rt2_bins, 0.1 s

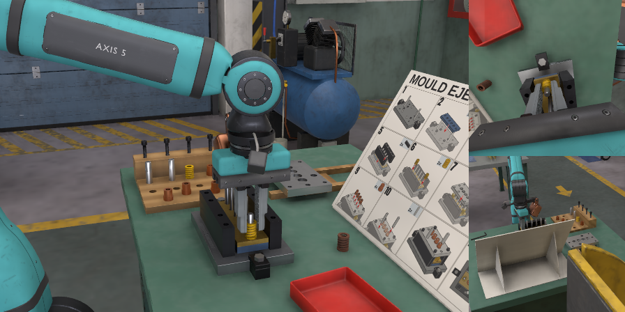R 387 -69 67, 0 0 -100, -100 -2 0, 18. Camera 171 -744 431, 26 91 -34, 96 -27 -1

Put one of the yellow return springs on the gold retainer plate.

0 128 128 128 128 128 128 255
